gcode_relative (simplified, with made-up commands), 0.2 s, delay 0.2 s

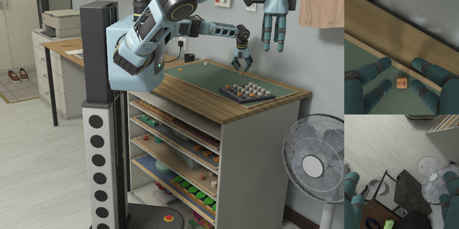R 493 -240 397, 0 0 -100, 0 100 0, 112, tips 19 -66 131, 19 66 131, -19 66 131, -19 -66 131. L 447 737 46, 9 34 -94, 96 -27 0, 27, tips 19 22 131, 19 -22 131, -19 -22 131, -19 22 131. Base. Camera 377 -1387 636, -14 91 -39, 99 15 1

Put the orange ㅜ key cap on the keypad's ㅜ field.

T2 G91 G1 X0.4 Y0.8 Z-1.6 A0.0 B0.0 C0.0 S27.4
